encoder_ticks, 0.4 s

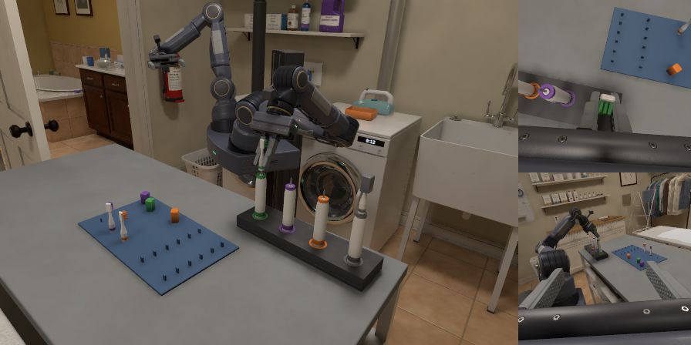R joints 23 2 6 119 59 94 59, 315 -117 334, -5 100 -7, 100 5 -8, 110. L joints 127 77 137 104 88 -92 11, 204 640 188, 45 33 -83, 57 -82 -1, 13. Torso joints 522. Base. Camera 508 1372 502, -35 -85 -40, -93 36 3
2312,2072,2117,3402,2718,3112,2724,110,3488,2919,3607,3228,3046,999,2178,13,522,0,0,2048

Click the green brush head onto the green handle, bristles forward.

2311,2072,2118,3403,2718,3110,2725,110,3483,2950,3568,3242,3019,1004,2176,0,522,0,0,2048
